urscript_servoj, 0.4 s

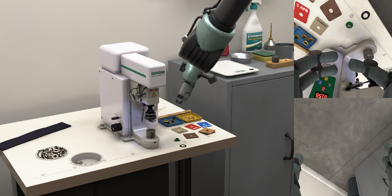R joints 25 0 82 0 -107 -90, 544 -237 204, 0 0 -100, 0 100 0, 126, tips 0 -75 146, 12 74 147, -12 74 147. L joints 7 34 80 12 -81 -4, 471 550 146, 10 38 -92, -99 3 -10, 14, tips 0 16 130, 12 -15 131, -12 -15 131. Torso joints 868. Camera -1071 194 646, 91 28 -30, 29 -96 -2
servoj([0.4289, -0.0018, 1.4298, -0.0031, -1.8594, -1.5714]) # right
rq_move(0) # right
set_thumb([0.000, -0.075, 0.146]) # right
set_index([0.012, 0.074, 0.147]) # right
set_middle([-0.012, 0.074, 0.147]) # right
servoj([0.1215, 0.5859, 1.3984, 0.2032, -1.4084, -0.0716]) # left
rq_move(226) # left
set_thumb([0.000, 0.016, 0.130]) # left
set_index([0.012, -0.015, 0.131]) # left
set_middle([-0.012, -0.015, 0.131]) # left
set_torso([0.868])

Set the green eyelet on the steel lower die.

servoj([0.4307, -0.0019, 1.4363, -0.0031, -1.8665, -1.5715]) # right
servoj([0.1231, 0.5883, 1.4056, 0.2046, -1.4164, -0.0710]) # left
set_thumb([0.000, 0.016, 0.129]) # left
set_index([0.012, -0.015, 0.130]) # left
set_middle([-0.012, -0.015, 0.130]) # left
set_torso([0.826])
